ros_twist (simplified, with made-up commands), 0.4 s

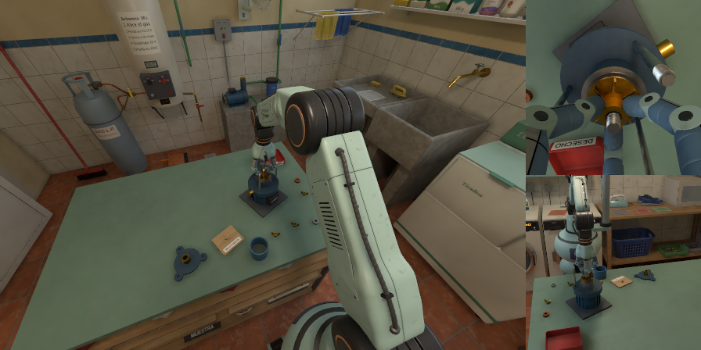R 596 -27 1003, 0 0 -100, 65 76 0, 18, tips 0 -17 147, 15 9 146, -15 9 146. Base. Camera 44 182 1573, 66 -25 -71, -35 -94 0

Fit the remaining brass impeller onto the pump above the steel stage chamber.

twist: {linear: {x: 0.000, y: 0.000, z: 0.043}, angular: {x: 0.00, y: 0.00, z: 0.00}}
gripper: {position: 0.037}
thumb: {thumb_x: 0.000, thumb_y: -0.038, thumb_z: 0.003}
index: {index_x: 0.034, index_y: 0.020, index_z: 0.004}
middle: {middle_x: -0.032, middle_y: 0.022, middle_z: 0.004}
cmd_vel: {linear: {x: 0.000, y: 0.000}, angular: {z: 0.000}}
